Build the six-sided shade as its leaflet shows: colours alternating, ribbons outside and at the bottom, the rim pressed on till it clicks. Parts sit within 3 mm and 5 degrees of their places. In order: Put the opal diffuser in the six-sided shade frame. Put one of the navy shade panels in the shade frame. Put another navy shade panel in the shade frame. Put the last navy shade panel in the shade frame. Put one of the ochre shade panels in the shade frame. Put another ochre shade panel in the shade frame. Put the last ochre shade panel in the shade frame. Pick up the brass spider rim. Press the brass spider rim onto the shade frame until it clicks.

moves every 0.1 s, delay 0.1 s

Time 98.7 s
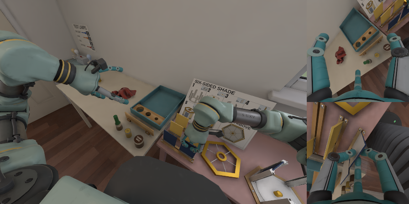C541 R543626306497600496439495421010t500488647i511507647m488507646e610569284 L461563335550568553562515423142t500582647i571459647m429459647e377567306

Rt500501500m504498500
Rt500499500i501500500m504497500
Rm505497499
Rm505497499
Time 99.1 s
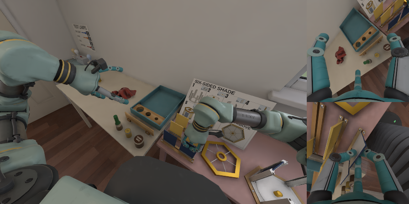C541 R543626306497600496439495421007t500487647i510506647m492505647e610569284 L461563335550568553562515423142t500582647i571459647m429459647e378567306

R501499499t500504498i496497498m503498498
R501498499t500517491i480488487m516489488
R501490499t500528482i468481473m528482474
R501479500t500532475i465479464m534478463
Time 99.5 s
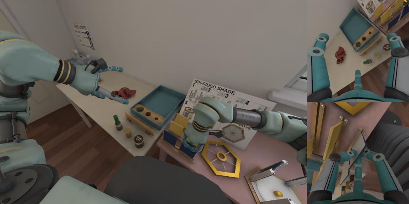C541 R543626306497600496439495421000t500490646i506504645m495504645e610569284 L461563335550568553562515423142t500582647i571459647m429459647e377567306

R501463500t500531476m534479463
R501449499501500499500t500530478
R501433498502500499500
R503423496502499498500
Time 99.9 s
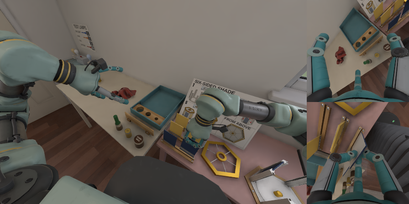C541 R543615307498600497439496421000t500491645i505504645m496504645e610563284 L461563335550568553562515423142t500582647i571459647m429459647e377567306

R513421488502499499500t500530478
R526427478502499499500
R544442464
R558459455501500499500
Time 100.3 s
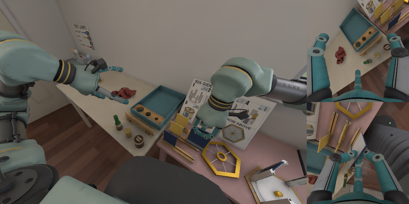C541 R550589302499600499440499420000t500491645i505504645m496504645e615543278 L461563335550568553562515423142t500582647i571459647m429459647e378567306

R567476448
R571488445
R572495444
R572498443
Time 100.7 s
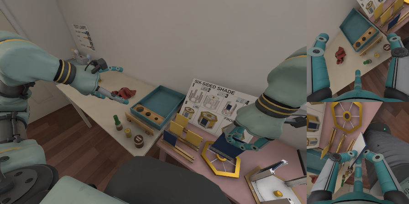C541 R571583286499600500440500420000t500491645i505504645m496504645e632541255 L461562335550568553562515423142t500582647i571459647m429459647e377567306

R572500443
R572501443
R573501443
R572500444
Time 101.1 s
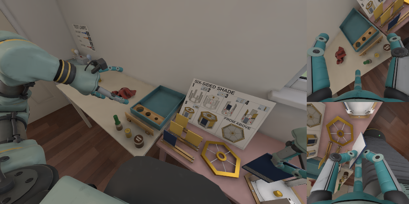C541 R591584271499600500440500420000t500491645i505504645m496504645e640544230 L461562335550568553562515423142t500582647i571459647m429459647e377567307

R568500447499501500500
R562501452
R550504460
R539507470
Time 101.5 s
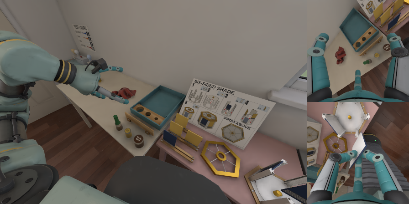C541 R612579257499600500440499420000t500491645i505504645m496504645e642547202 L461558337550568554562515423142t500582647i571459647m429459647e377562308

R524510481
R512512490
R504511496
R501509498
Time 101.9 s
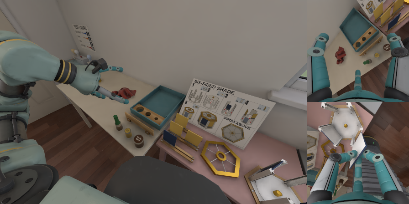C541 R620583251499600499439499420000t500491645i505504645m496504645e639553190 L461558337550568554562515423142t500582647i571459647m429459647e377562308

R500506499
R500505499
hold
hold
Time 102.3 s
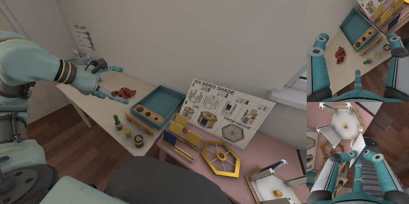C541 R620585251499600499439499420000t500491645i505504645m496504645e639553189 L461558337550568554562515423142t500582647i571459647m429459647e377562308

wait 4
R499499499
R498499500
hold
hold
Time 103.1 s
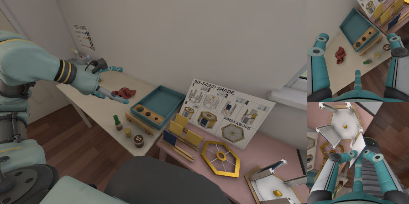C541 R620586251499600499439499421000t500491645i505504645m496504645e639553189 L461558337550568554562515423142t500582647i571459647m429459647e377562308

hold
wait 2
R499500500
R499502500
R499503500
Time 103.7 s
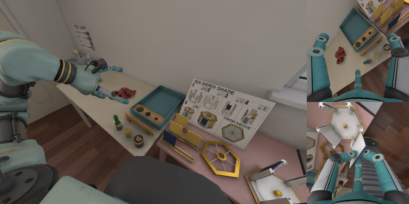C541 R620586251499600499439499421000t500491645i505504645m496504645e639553190 L461558337550568554562515423142t500582647i571459647m429459647e377562308

R500504499
R500504499
R500505499
R499505499
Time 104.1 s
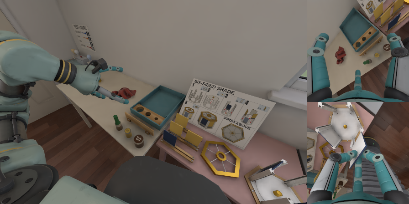C541 R620587252499600499439499420000t500491645i505504645m496504645e639554189 L461558337550568554562515423142t500582647i571459647m429459647e377562308

R499505499
hold
hold
hold
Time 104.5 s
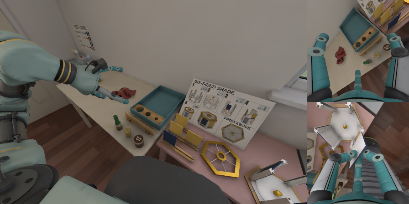C541 R620589252499600499439499420000t500491645i505504645m496504645e639554189 L461558337550568554562515423142t500582647i571459647m429459647e377562308

hold
R499508499
R499518499
R499534499
R500545499
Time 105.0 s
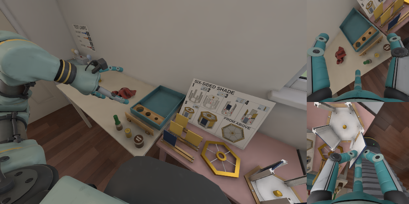C541 R620594252499600499439499420000t500491645i505504645m496504645e638555187 L461558337550568554562515423142t500582647i571459647m429459647e377562308

R500554499
R499556499
R499550499
R499540499
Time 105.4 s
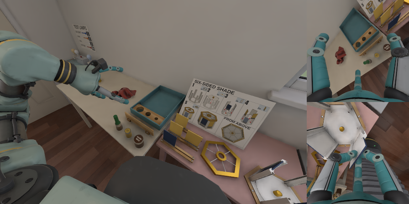C541 R620609252499600498439498420000t500491645i505504645m496504645e637556185 L461558337550568554562515423142t500582647i571459647m429459647e377562308

R499529499
R499519498
R499511499
hold
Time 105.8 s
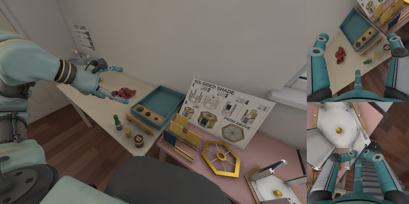C541 R620619252499600499439499420000t500491645i505504645m496504645e637557184 L461558337550568554562515423142t500582647i571459647m429459647e377562308

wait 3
R500498499t500516490i481488485m520488485
Rt500501500i499500500m501500500
Rt500499500i501501500m499501500
Rt500498500i502501500m498501500
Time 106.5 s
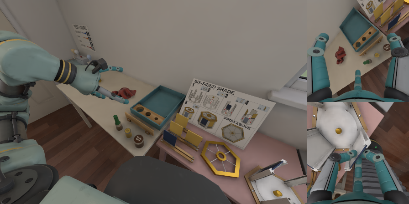C541 R620619252499600499439499420002t500489646i506505646m494505646e637557184 L461558337550568554562515423142t500582647i571459647m429459647e377562308

Rt500497499i502501499m498501499
Rt500492500i507503500m492504500
Rt500489500i509504501m490504501
Rt500493500i509504501m490504501
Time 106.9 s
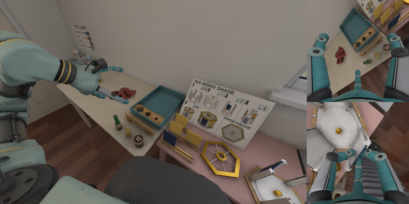C541 R620619252499600499439499420013t500483646i511508645m490508645e637557184 L461558337550568554562515423142t500582647i571459647m429459647e377562308

Rt500497501
hold
R499495499t500496500i505502500m495502500
R499486499i505502501
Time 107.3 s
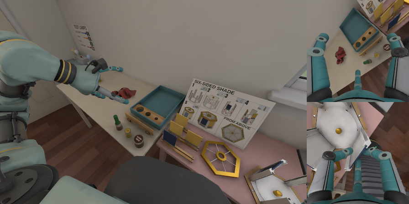C541 R620619252499600499439499420029t500477647i519511646m481511646e637557184 L461558337550568554562515423142t500582647i571459647m429459647e377562308

R498473500t500497500
R496458502
R485453509
R467459522
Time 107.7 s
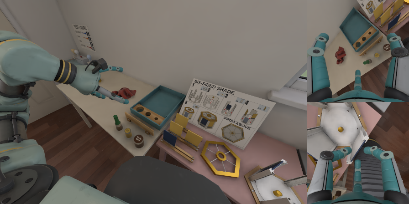C541 R619611252499600499439499421036t500474647i522513647m478513646e637556184 L461558337550568554562515423142t500582647i571459647m429459647e377562308

R448471535e517479566
R435484545500500499500e518472587
R429492550501500499500e510468603
R426497551e501470611
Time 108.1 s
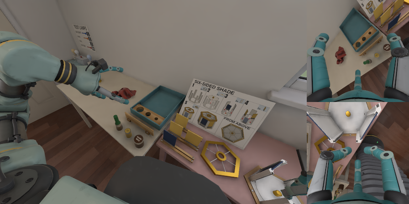C541 R604603263500600500439500420036t500474647i523513647m478513646e642551201 L461558337550568554562515423142t500582647i571459647m429459647e377562308

R424499551501499500500e490475616
R423499550
R422499551
R422500552501500501500
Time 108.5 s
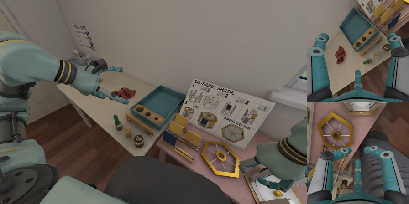C541 R578607279502600500440501420036t500474647i523513647m478513646e637546243 L461563335550568553562515423142t500582647i571459647m429459647e377567307

R422500552501500501500
R423500552
R423499551502499500500
R424499551
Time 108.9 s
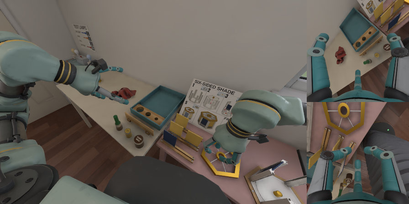C541 R558607294501600500440501420036t500474647i523513647m478513646e625545267 L461563335550568553562515423142t500582647i571459647m429459647e377567306

R424499551
R426499550
R431503546
R442512539
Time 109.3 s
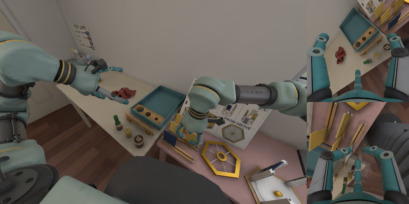C541 R532607312502600501440502420036t500474647i523513647m478513646e598545292 L461563335550568553562515423142t500582647i571459647m429459647e377567306

R457520529502499500500t500505500i496498500m504498501
R475526518
R488526509t500501500i498499500m501500500
R496522503501500501500t500506498i491495497m508496497
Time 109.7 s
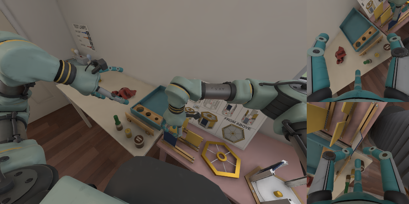C542 R521609321502600502441503419029t500478647i520511647m481511647e588543300 L461558336550568554562515423142t500582647i571459647m429459647e378562307

R499515501t500501500i499499500m501499500
R501508499
R501503499m498501501
hold
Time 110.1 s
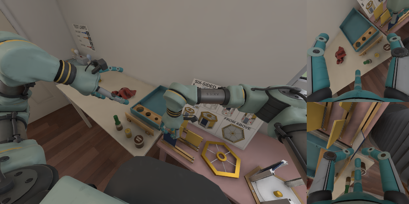C541 R520618321502600502441503419025t500479647i518510647m482510647e586553299 L461563335550568553562515423142t500582647i571459647m429459647e378567306

hold
hold
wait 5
R501505497501501499500t500501500i499500500m501500500
R500511497501502499500m501499500
